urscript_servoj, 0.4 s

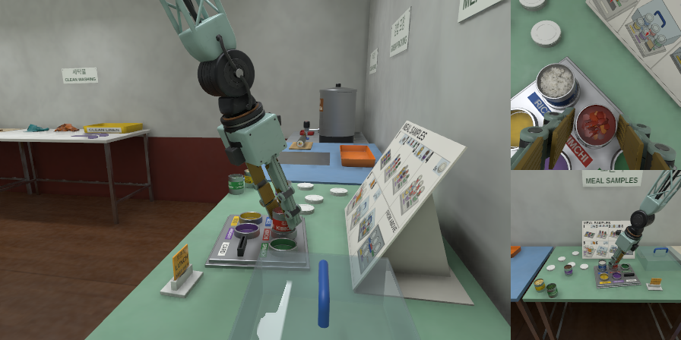R joints -16 31 121 1 4 -1, 771 211 923, 39 11 -92, 28 -96 0, 62. Torso joints 65. Base. Camera 493 -476 1205, 29 93 -23, 95 -30 -2
servoj([-0.2762, 0.5422, 2.1091, 0.0197, 0.0768, -0.0222])
rq_move(166)
set_torso([0.065])
set_base([0.000, 0.000, 0.0000])

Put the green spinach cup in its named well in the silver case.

servoj([-0.2769, 0.5130, 2.0969, 0.0115, 0.1183, -0.0134])
set_base([0.000, 0.000, 0.0002])
